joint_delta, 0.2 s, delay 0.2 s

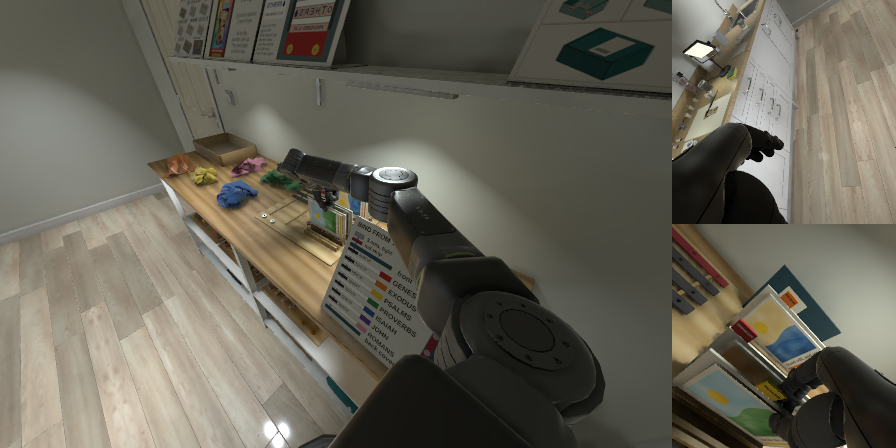R joints 85 41 -89 51 51 -97 89, 568 -496 157, -17 -3 -99, 12 -99 1, 0, tips 15 39 124, 23 54 125, 7 54 126, -10 42 56, -22 42 51. L joints 101 94 -61 141 84 -106 70, 278 380 343, 0 0 -100, -87 -50 0, 96, tips 15 12 123, 21 -106 124, 4 -106 125, -13 -107 122, -28 -104 102. Torso joints 375. Base. Head -43 39. Camera 56 -60 619, 57 -53 -63, -68 -73 0

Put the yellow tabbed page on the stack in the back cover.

R528616561669558452609499t502518493i498491496m499490495r500500500l501499500 L498502498502498503501500 T502 B500500500 E501500
